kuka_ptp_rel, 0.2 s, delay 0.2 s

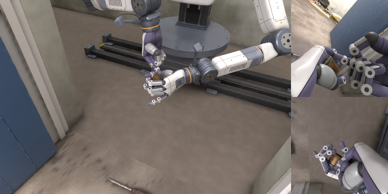R joints 67 21 -74 96 -110 84 16, 543 39 344, 41 68 -61, -41 -47 -79, 0, tips 21 44 80, 18 48 125, 6 44 75, -10 40 67, -22 38 60. L joints 27 35 -58 95 -129 1 -106, 548 -10 299, 7 -98 -17, -100 -7 0, 14, tips 15 -27 124, 22 -52 99, 3 -61 115, -12 -51 95, -37 -120 88. Torso joints 122. Base. Camera 1093 230 746, -68 -30 -67, -41 91 1

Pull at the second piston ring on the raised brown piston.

R: PTP_REL {A1 -0.20, A2 -0.03, A3 -0.17, A4 -0.02, A5 -0.23, A6 -0.21, A7 0.04}
L: GRIP(0.6)
